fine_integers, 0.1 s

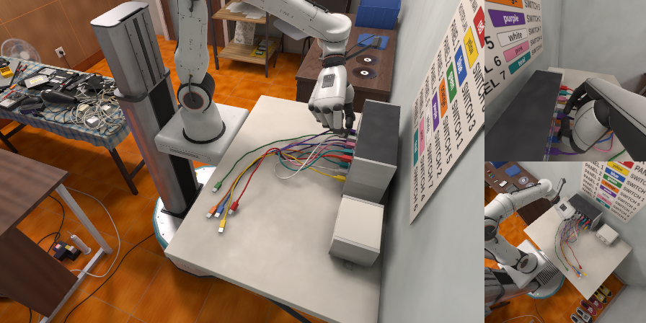R 584 -29 119, 45 -9 -89, -20 -98 0, 0, tips 24 53 154, 27 82 157, 9 64 89, -14 60 80, -31 59 73. Base. Camera 557 -735 698, -29 62 -73, 93 37 -5
58357,-2868,11911,29950,-3067,7249,0,2365,5299,15368,2669,8240,15660,937,6406,8888,-1399,6038,7987,-3130,5901,7258,0,0,0

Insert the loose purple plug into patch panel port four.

58302,-2905,11858,29946,-3062,7241,21,2465,5299,15368,2669,8140,15660,940,6409,8880,-1416,6070,7976,-3035,5907,7297,11,0,1
